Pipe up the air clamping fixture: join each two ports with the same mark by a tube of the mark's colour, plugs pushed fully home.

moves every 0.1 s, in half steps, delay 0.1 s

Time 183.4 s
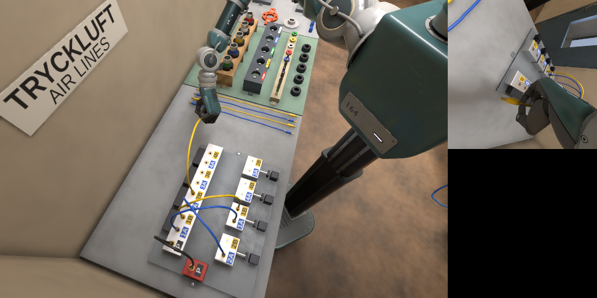C561 R484665368438575477569537437000t518539606i519553608m506545563r490543556l478541551e533563435

R532494469488514514500
R520500473491508509500
R520500471491508509500
R524498470491506509500
R526498468493508509500e471498484
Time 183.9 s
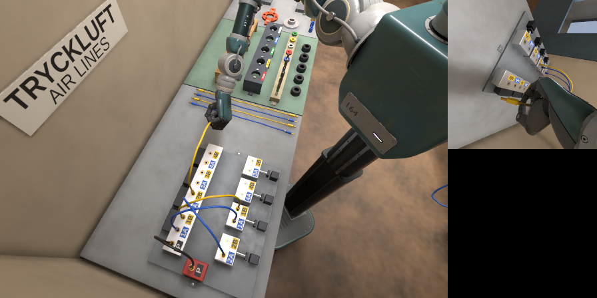C561 R491664362427564477556537426000t518539606i519554608m506545563r490543556l478541551e534559436

R524498470493508511500e472500486
R528502468491510511500
R550504442482514519500
R575504415473520526500
R591504398470522530500
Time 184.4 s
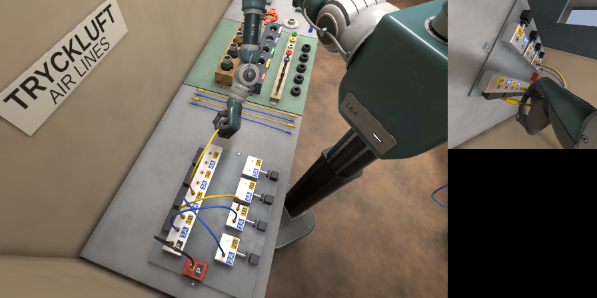C561 R497663354420555478547536419000t518539606i519554608m506545563r490543556l478541551e531563434

R592502392468522533500e566674493
R585502389468520531500e591682475
R581504386467520527500e604674453
R572504379471518520500e601658431
R565502374473518512500e593640412
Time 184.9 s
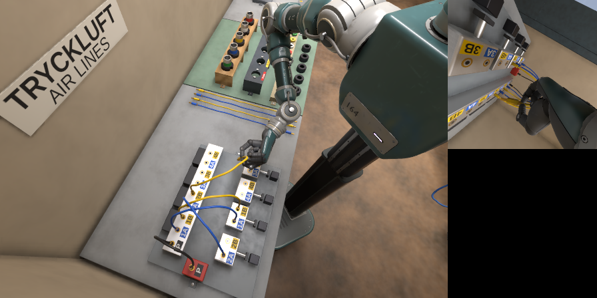C561 R520663325404524484520517404000t518539606i519554608m506545563r490543556l478541551e549606430

R552502369480516501500
R540500367482516490500t504525480i506473478
R522498366484516484500t504523483i506475481r500500499
R505498366485516482500t504525480i506473478
R478498374485512482500t505528477i507472475
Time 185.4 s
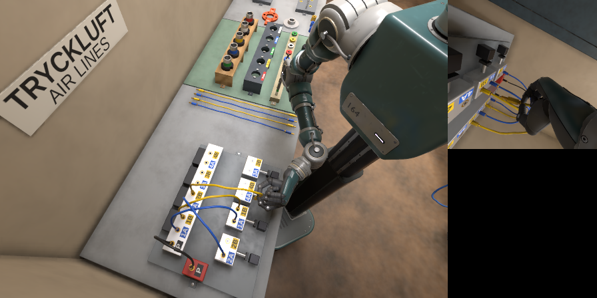C561 R530664295403524495506502400000t518540605i519554607m506545563r490543556l478541551e571637402

R454500385485510482500e493546382
R432510407488506484500e467530408
R425522430490500487500e456518433
R431534457493496491500e455508464
R444542478495494495500e459502484
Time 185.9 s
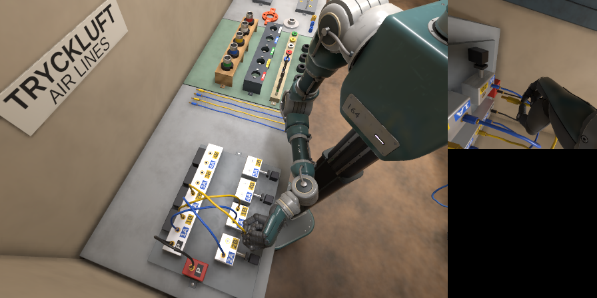C561 R518666268407537499497491400000t518540605i519554607m506545563r490543555l478541551e569648375

R460540489e469500494
R473534496498498498500t505525480i507473478e479498497
R488524498t504522484i506476482m500500499l500501500
R494516499t503518487i505479486m500500498r500501499l500501499
R500508498500498500500t502515490i504483489
